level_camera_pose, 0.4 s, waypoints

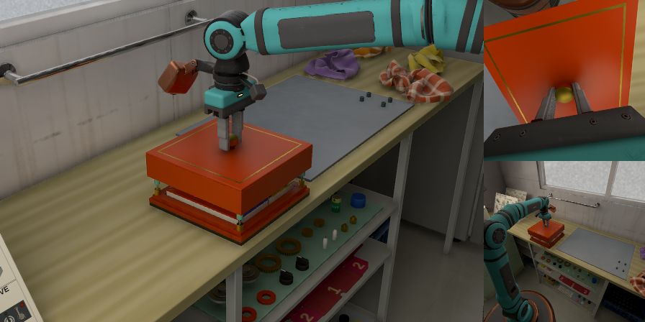R -20 558 1174, 0 100 0, -60 0 -80, 31. Base. Camera 1507, 0 46 89, 100 -1 0
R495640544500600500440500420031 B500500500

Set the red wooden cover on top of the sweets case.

R495648544500600500440500420000
